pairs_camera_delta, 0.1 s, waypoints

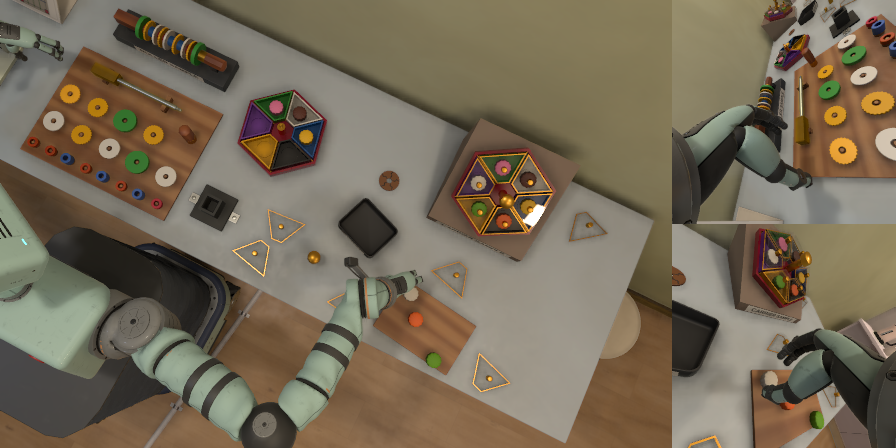R 137 131 1163, -2 15 99, 96 -26 6, 41, tips 13 13 105, 20 66 105, 5 66 105. L -678 -386 1191, -2 15 99, -99 10 -4, 68, tips 13 1 104, 20 -79 105, 6 -80 105. Base. Camera 1279, 2 -16 -99

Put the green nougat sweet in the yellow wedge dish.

R: position x=+42 y=+76 z=-12 rotation rx=-0.7 ry=+0.5 rz=+2.2 grip=+1 thumb thumb_x=+0 thumb_y=+0 thumb_z=+0 index index_x=+0 index_y=+0 index_z=+0 middle middle_x=+0 middle_y=+0 middle_z=+0 | L: position x=+0 y=+0 z=+0 rotation rx=+0.2 ry=-0.3 rz=+0.5 grip=-1 thumb thumb_x=+0 thumb_y=-1 thumb_z=+0 index index_x=+0 index_y=+1 index_z=+0 middle middle_x=+0 middle_y=+1 middle_z=+0 | base forward=+0 left=+1 turn_left=+0.0
